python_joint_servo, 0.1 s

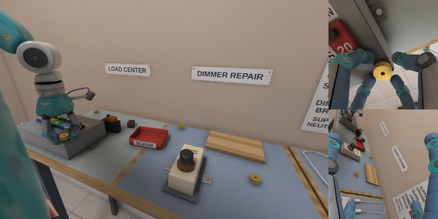R joints 19 54 -3 106 136 -70 25, 402 -236 1166, 3 100 -7, 100 -3 5, 126, tips 0 -73 123, 72 0 123, 0 72 123, -72 0 123. L joints 68 125 -117 133 -102 44 -27, 160 526 927, -1 1 -100, 67 -74 -1, 35, tips 0 25 123, 24 0 123, 0 -24 123, -24 0 123. Torso joints 520. Base. Head 48 22. Camera 138 69 1152, 62 69 -37, 74 -67 0
right.servo_j([0.334, 0.943, -0.047, 1.858, 2.376, -1.221, 0.439])
right.gripper.move(0.126)
right.move_thumb(0.000, -0.073, 0.123)
right.move_index(0.072, 0.000, 0.123)
right.move_middle(0.000, 0.072, 0.123)
right.move_ring(-0.072, 0.000, 0.123)
left.servo_j([1.187, 2.182, -2.039, 2.315, -1.773, 0.767, -0.471])
left.gripper.move(0.035)
left.move_thumb(0.000, 0.025, 0.123)
left.move_index(0.024, 0.000, 0.123)
left.move_middle(0.000, -0.024, 0.123)
left.move_ring(-0.024, 0.000, 0.123)
torso.move(0.520)
base.move(0.000, 0.000, 0.000)
head.move(0.839, 0.382)

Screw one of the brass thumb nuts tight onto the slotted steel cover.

right.servo_j([0.334, 0.942, -0.047, 1.858, 2.376, -1.221, 0.439])
left.servo_j([1.236, 2.189, -2.079, 2.311, -1.772, 0.779, 0.033])
left.move_thumb(0.000, 0.024, 0.123)
